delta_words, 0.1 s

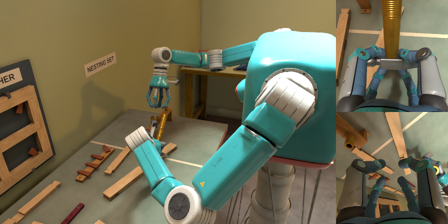R -62 489 1035, -11 93 -36, -22 -38 -90, 34, tips 0 -24 123, 24 0 123, 0 24 123, -25 0 123. L -71 599 839, 16 71 68, 86 -44 27, 28, tips 0 21 122, 22 0 121, 0 -21 121, -21 0 121. Base. Camera 1482, -2 45 89, 100 4 0

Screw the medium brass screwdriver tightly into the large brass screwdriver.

R left 20 down 13 away 37 tipaway 13 ccw 19 tipleft 1 open 1t500499501i500500500m500500500r500500500 L up 1 tipaway 0 close 15t502473483i460507463m510529480r531510477 B500500500
